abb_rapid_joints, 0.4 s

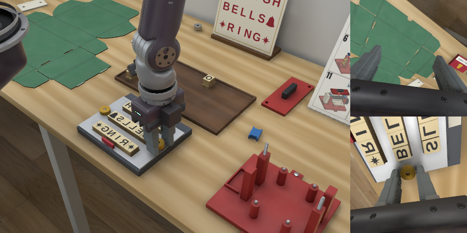R joints 44 48 43 102 1 -13 74, 240 -361 837, -1 0 -100, 88 -48 -1, 30. L joints 1 19 39 84 0 38 -1, 459 198 1052, 0 0 -100, 0 100 0, 94. Torso joints 841. Base. Camera -277 -563 1396, 71 23 -66, 30 -95 -1
T_ROB_R: MoveAbsJ [43.7,48.0,43.1,101.8,0.6,-12.5,74.3], vmax, fine, tool0;
T_ROB_R: g_MoveTo 30.3;
T_ROB_L: MoveAbsJ [1.4,18.9,39.0,84.3,-0.1,37.7,-1.4], vmax, fine, tool0;
T_ROB_L: g_MoveTo 94.0;
Set_torso [840.9];
Set_base [0.0,0.0,0.0];

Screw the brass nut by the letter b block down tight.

T_ROB_R: MoveAbsJ [43.7,48.4,42.5,101.0,-0.4,-11.7,31.6], vmax, fine, tool0;
Set_base [-0.2,-0.2,0.0];
